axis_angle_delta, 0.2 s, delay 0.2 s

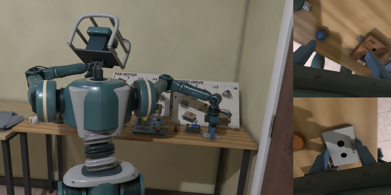R 105 -637 833, 0 0 -100, -94 35 1, 58. L 411 0 965, 0 0 -100, 0 -100 0, 110. Base. Camera -1050 118 1390, 92 -29 -26, -29 -96 5

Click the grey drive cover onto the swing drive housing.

right position: 0.0 0.0 0.3; rotation: 0.08 -0.05 -1.00 0.1; gripper: 4.7
